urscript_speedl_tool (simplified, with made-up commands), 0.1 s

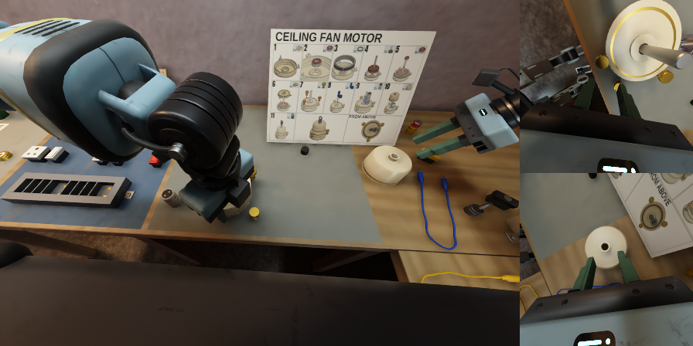R 395 311 293, -48 86 15, 30 0 95, 40. L -60 322 140, 0 100 0, 55 0 83, 40. Base. Camera 1244, 0 82 57, 100 0 0

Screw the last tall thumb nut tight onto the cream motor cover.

right: speedl(in_tool([0.000, 0.000, 0.000, 0.00, 0.00, 0.00]), a=5)
right: rq_move(161)
left: speedl(in_tool([-0.030, 0.005, 0.004, -0.01, 0.01, -1.98]), a=5)
left: rq_move(161)
set_base([0.000, 0.000, 0.00])
